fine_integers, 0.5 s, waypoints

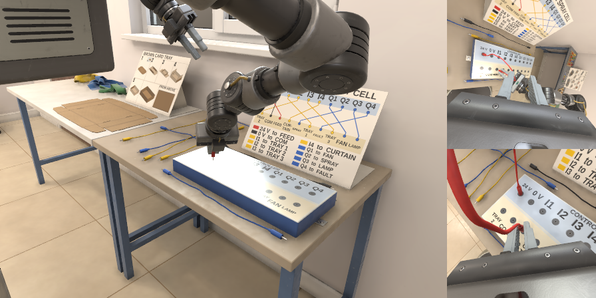R 498 3 839, 38 52 -77, 81 -58 0, 11. L 550 117 1104, 26 -62 -74, -1 -76 64, 30. Base. Camera -85 -599 1208, 66 64 -40, 70 -72 1
49781,319,83874,-23915,-12329,-8730,1110,55039,11707,110383,24237,1089,3194,3042,0,0,0

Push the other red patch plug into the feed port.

49753,393,82524,-23914,-12325,-8728,10,54977,11725,110388,24238,1092,3196,3042,1,0,0
